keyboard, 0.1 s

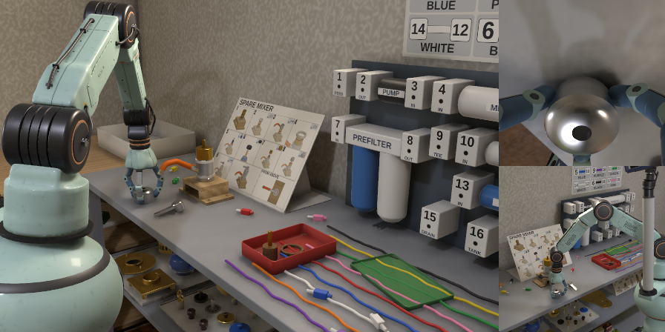R -325 526 1455, 0 100 0, 88 0 -48, 54, tips 0 -34 146, 30 17 146, -31 18 146. Base. Camera 547, 0 29 96, 100 1 0

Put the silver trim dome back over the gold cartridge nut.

> r8 q1 x15 thumb 0 0 -1
